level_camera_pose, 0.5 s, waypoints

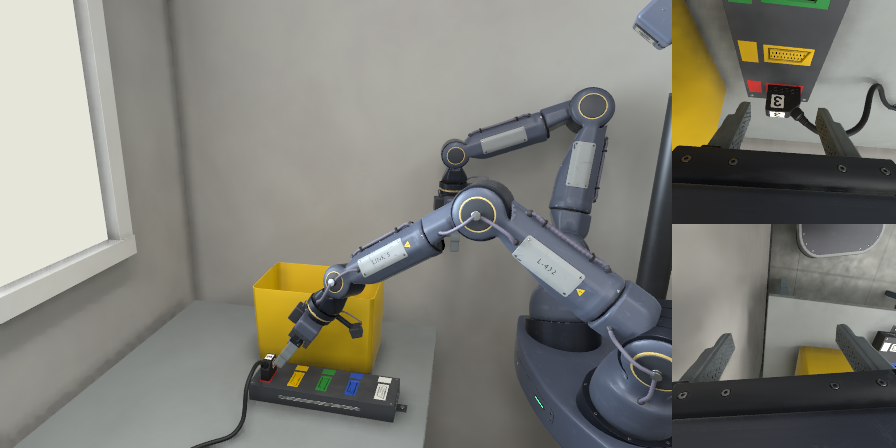R 294 398 1205, 0 100 0, -4 0 -100, 110. L -111 567 944, -57 81 15, -25 1 -97, 70. Camera 673, 0 28 96, 100 1 0
R573600551500600500496500400110 L472642486443581515475501403070

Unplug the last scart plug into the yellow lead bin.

L465653488443581515475500403070
